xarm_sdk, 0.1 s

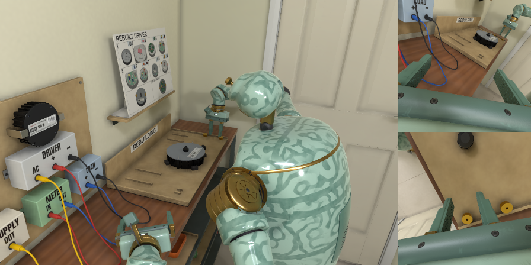R 525 -468 69, 0 11 -99, 100 6 1, 41. L 329 301 147, 63 -75 -19, -75 -66 10, 110. Base. Camera -96 767 677, 46 -79 -40, -86 -51 3
right.set_servo_cartesian([525.0, -468.3, 68.9, 179.4, -6.5, 93.5])
right.set_gripper_position(314)
left.set_servo_cartesian([328.7, 300.9, 147.4, 151.3, -77.8, -20.7])
left.set_gripper_position(850)
base.move(0.0, 0.0, 0.0)

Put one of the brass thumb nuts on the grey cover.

right.set_servo_cartesian([521.1, -511.4, 57.4, 179.8, -1.3, 100.0])
left.set_servo_cartesian([328.7, 300.8, 147.3, 151.3, -77.8, -20.6])
base.move(0.0, 0.1, 0.0)
